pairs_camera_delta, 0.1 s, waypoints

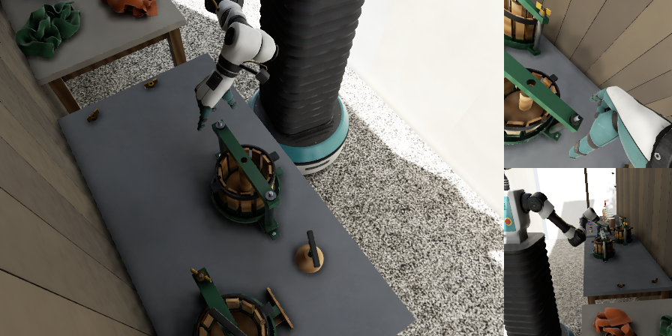R -96 -142 1061, -1 49 87, -76 56 -32, 70, tips 16 -11 123, 15 104 124, 6 44 74, -10 40 66, -22 39 60. Base. Camera 1104, -1 -48 -87

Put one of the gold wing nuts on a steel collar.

position x=-45 y=-35 z=+61 rotation rx=-1.8 ry=+6.8 rz=+14.2 grip=-28 thumb thumb_x=-1 thumb_y=+19 thumb_z=+1 index index_x=-1 index_y=-22 index_z=+1 middle middle_x=+0 middle_y=+0 middle_z=+0 ring ring_x=+0 ring_y=+0 ring_z=+0 little little_x=+0 little_y=+0 little_z=+0 | base forward=+0 left=+0 turn_left=+0.0
